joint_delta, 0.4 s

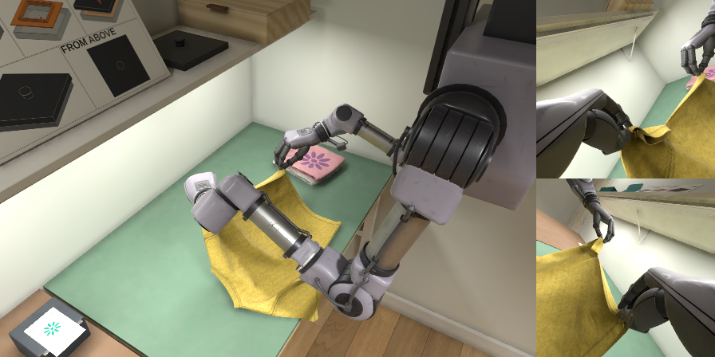R joints -1 4 111 50 -63 -48, 498 -144 174, 32 33 -89, 62 64 46, 0, tips 15 46 122, 21 56 125, 5 56 125, -11 50 122, -29 52 110. L joints 8 4 111 45 -65 -39, 550 156 233, 36 -32 -88, -65 59 -48, 0, tips 15 -48 121, 22 -60 125, 5 -59 125, -11 -54 122, -30 -55 109. Torso joints 644. Base. Camera -2 786 938, 41 -68 -61, -85 -52 1

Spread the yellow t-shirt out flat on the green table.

R535492436496514473500t504521489i499484494m500492496r500501500l500500500 L534488426491522474500t503482491i499517493m500506497r500499500l500500500 B500500500
